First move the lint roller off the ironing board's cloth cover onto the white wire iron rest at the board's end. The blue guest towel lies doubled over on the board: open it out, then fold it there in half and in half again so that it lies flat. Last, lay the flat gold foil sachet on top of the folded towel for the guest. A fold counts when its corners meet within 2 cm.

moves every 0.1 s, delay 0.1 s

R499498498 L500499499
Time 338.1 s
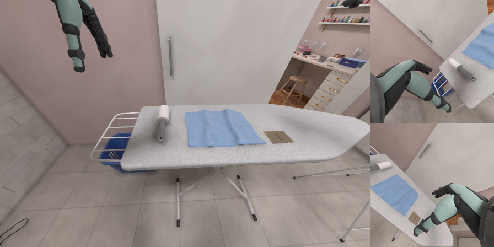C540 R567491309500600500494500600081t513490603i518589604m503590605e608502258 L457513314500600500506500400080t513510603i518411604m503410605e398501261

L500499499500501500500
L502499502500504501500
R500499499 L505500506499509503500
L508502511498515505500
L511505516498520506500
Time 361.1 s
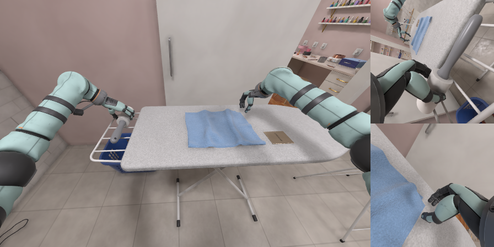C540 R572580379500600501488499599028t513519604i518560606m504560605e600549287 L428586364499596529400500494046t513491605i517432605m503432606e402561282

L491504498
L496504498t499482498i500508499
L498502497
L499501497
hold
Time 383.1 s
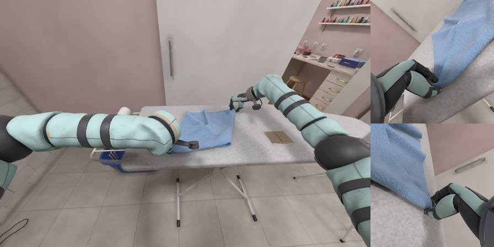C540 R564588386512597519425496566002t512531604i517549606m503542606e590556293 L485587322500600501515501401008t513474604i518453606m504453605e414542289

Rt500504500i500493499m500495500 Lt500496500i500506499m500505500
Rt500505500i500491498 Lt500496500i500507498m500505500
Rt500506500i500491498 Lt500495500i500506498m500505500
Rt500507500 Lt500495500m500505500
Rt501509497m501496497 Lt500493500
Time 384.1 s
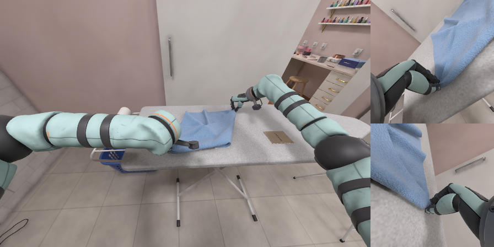C540 R564588386512597519425496566000t512535605i518542605m503540606e590556293 L485587322500600501515501401000t512469605i519459605m504462605e414542289

R500498498m502489494 L500496499
R500494498 L499493500
R499487497 L498487501
R498481496t503523490i497485493m501491495 L498482501
R498478495t502515494i498489495m500494496 L498479501
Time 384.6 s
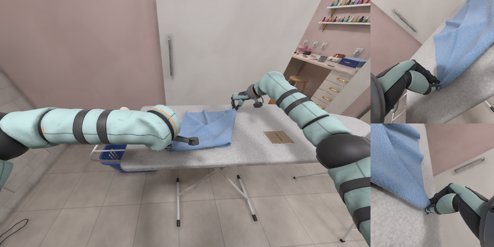C540 R564583386512597519425496566000t512536605i519542605m504540606e590554292 L485582322500600501515501401000t512469605i518459605m503462605e414538288

R497478496 L497480502
R498484497m501494497 L498485501
R499490498i494491496 L499491500
L499495500
R499497498 Le500506501
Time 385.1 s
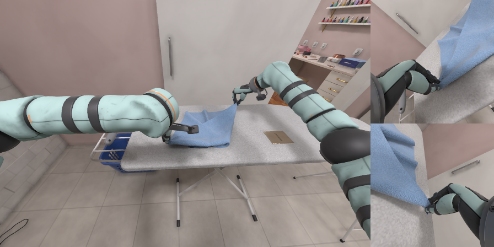C540 R563577385512597519425496566000t512536605i518542606m504539606e590551293 L484575323500600501515501401000t512469605i518459605m503462605e413534287

hold
hold
Ri500488495
hold
hold
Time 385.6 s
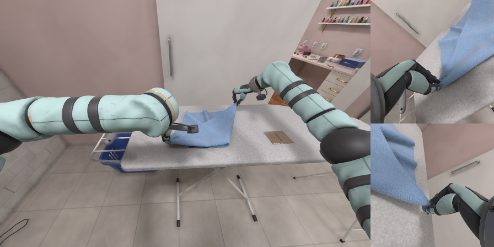C540 R563577385512597519425496566000t511535605i516543606m504540606e590551293 L484576323500600501515501401000t512469605i518459605m503462605e413535288

Rt503517494i500487495
Rt502516494
hold
Rt503516494
hold
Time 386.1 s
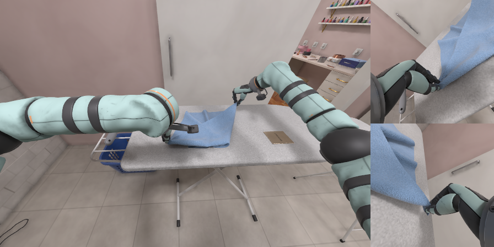C540 R563577385512597519425496566000t511534605i514544606m504539606e590551293 L484576323500600501515501401000t512469605i518459605m503462605e413535288

hold
hold
R499494498 L497494502
R498488498501502501500 L495489506
R497480498502505503500 L491480513500501500500
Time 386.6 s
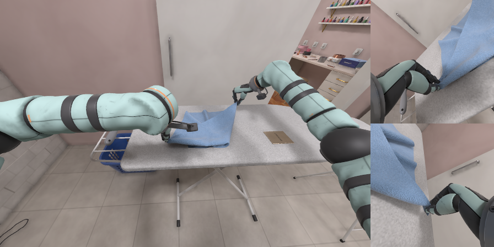C540 R563575385512597519426495567000t512534605i514543606m504539606e590550293 L483573325500600501515501401000t512469605i518459605m503462605e413535287

R497472498502507504500e501487500 L487472520500502500500
R496464497502508505500 L484464526500503500500
R496460497503509506500 L482460529500503500500
R495459498503509506500 L481458530501502500500
R496459498503509505500 L481460529501502500500
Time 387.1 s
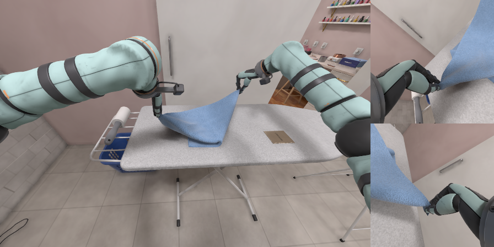C540 R561556385505597522438485577000t512534605i514543606m504539606e592541291 L475554339500600500510500401000t512469605i518459605m503462605e411530285

R496459498503509505500 L481460530502503500500
R496460499504509506500 L481460531504502500500
R497462501505509505500 L481463532507501499500
R498464503506510505500 L481465533510501499500
R498465505507510504500i502488495 L480467534514501500500
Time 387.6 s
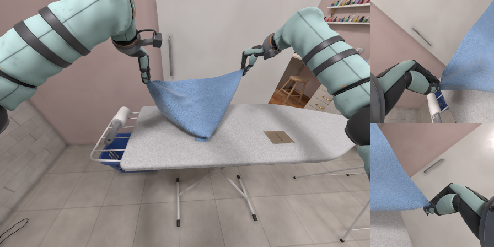C540 R560535386500595530455473585000t512534605i514543606m504539606e589532291 L464534358501600508506508401000t512469605i518459605m503462605e416526286

R498466506508510504500 L480467535517500500500
R498466505509510504500 L480467536517499499500
R499467505508509504500 L481469535517500499500
R500470505507508503500 L483472531516500499500
R499474504507508502500t501518494i499486495 L485475527514500499500
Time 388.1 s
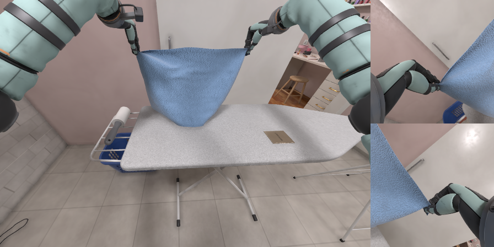C540 R559517390499590543472459587000t513534605i517544606m504539606e584525291 L454517378503593536507536407000t512468605i518459605m503463605e420523287

R499481502505506502500t501517494i500487495 L489482519511500500500
R500488500503503501500 L493489510507499500500
Rt501518493 L497494504504499500500
Rt501521491i494488494m500494496
R500499498t501523490i493487494m500493496
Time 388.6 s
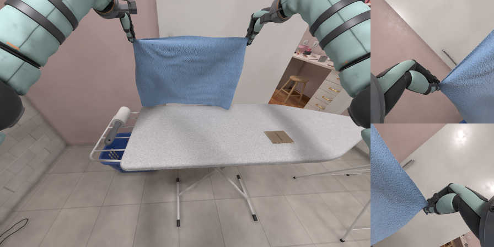C540 R559512392501588547478454586000t515535605i523541605m503538605e582523291 L451512385503589545507545411000t512468605i519459605m503463605e423522287

Rt501525489i493485493m501493496
Rt501526488i492483492m501493496
Rt502528486i494480490m500491495
Ri496477489
hold
